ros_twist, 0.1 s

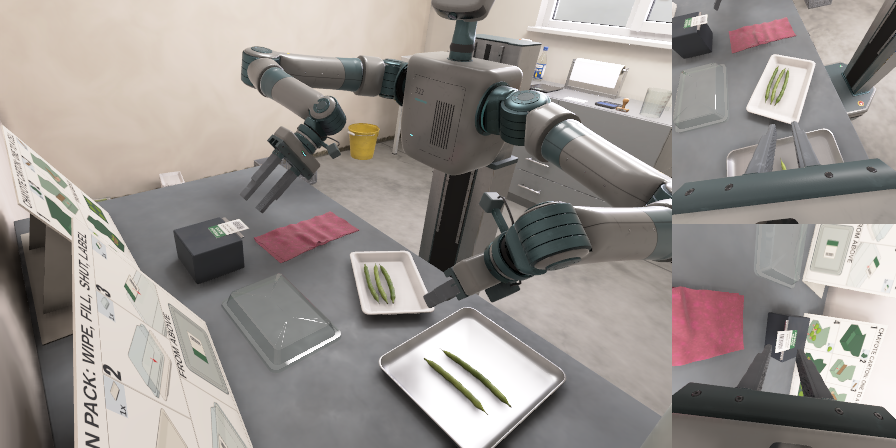R 688 4 124, 77 1 -64, 64 1 77, 45. L 547 439 90, -5 -58 -82, -100 9 0, 28. Base. Camera 1045 779 567, -52 -68 -51, -81 59 4

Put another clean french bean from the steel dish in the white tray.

right_twist: {linear: {x: 0.000, y: 0.000, z: 0.000}, angular: {x: 0.00, y: 0.00, z: 0.00}}
right_gripper: {position: 0.045}
left_twist: {linear: {x: 0.023, y: 0.166, z: -0.077}, angular: {x: 0.01, y: -0.01, z: 0.28}}
left_gripper: {position: 0.028}
cmd_vel: {linear: {x: 0.000, y: 0.000}, angular: {z: 0.00}}
